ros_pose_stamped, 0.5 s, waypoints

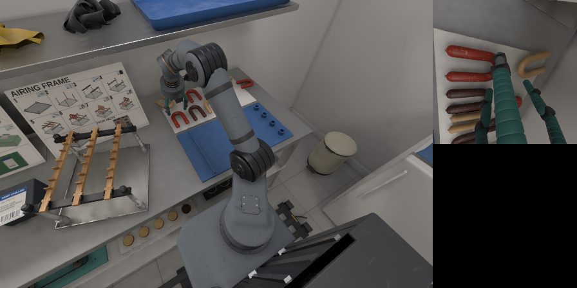R 705 -27 56, 33 -1 -94, 48 86 17, 85. Base. Camera 3 132 668, 51 -30 -81, -50 -87 0
pose: {position: {x: 0.7053, y: -0.0268, z: 0.0562}, orientation: {x: 0.261, y: 0.950, z: 0.042, w: 0.164}}
gripper: {position: 0.0848}
base: {forward: 0.0000, left: 0.0000, turn_left: 0.000}

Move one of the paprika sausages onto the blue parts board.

pose: {position: {x: 0.7065, y: -0.0206, z: 0.0302}, orientation: {x: 0.257, y: 0.954, z: 0.039, w: 0.152}}
base: {forward: 0.0000, left: -0.0008, turn_left: 0.000}
